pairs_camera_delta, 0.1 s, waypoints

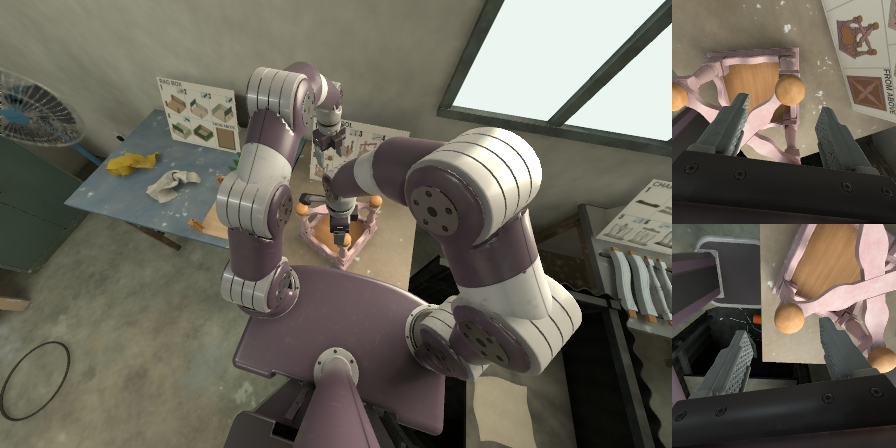R 10 14 658, 0 45 90, 3 -89 45, 71. L -20 -231 778, 0 45 89, 78 -55 28, 70. Base. Camera 1685, 0 -45 -89

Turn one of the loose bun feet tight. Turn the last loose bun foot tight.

R: position x=+0 y=+9 z=-49 rotation rx=-0.5 ry=+0.5 rz=+0.8 | L: position x=-2 y=-2 z=-4 rotation rx=-0.2 ry=-0.1 rz=+0.0 | base forward=+0 left=+0 turn_left=+0.0
